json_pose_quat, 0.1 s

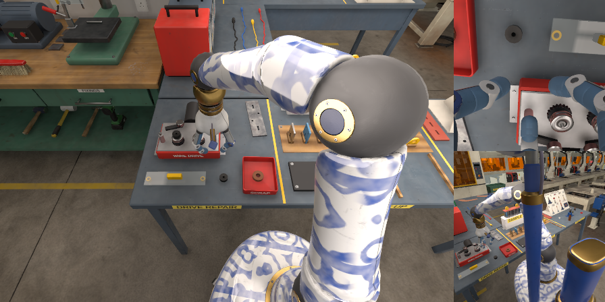R 411 271 995, 0 0 -100, 28 96 0, 43, tips 0 -29 147, 26 15 147, -25 15 146. Base. Camera 13 164 1522, 58 10 -81, 17 -99 0
{"arm": {"position": [0.411, 0.271, 0.995], "rotation": [0.002, 0.139, 0.990, 0.001], "gripper": 0.043, "thumb": [0.000, -0.029, 0.147], "index": [0.026, 0.015, 0.147], "middle": [-0.025, 0.015, 0.146]}, "base": [0.000, 0.000, 0.000]}

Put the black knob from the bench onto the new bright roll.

{"arm": {"position": [0.385, 0.244, 0.988], "rotation": [-0.002, -0.052, 0.999, 0.000], "thumb": [0.000, -0.030, 0.147], "middle": [-0.026, 0.015, 0.146]}}
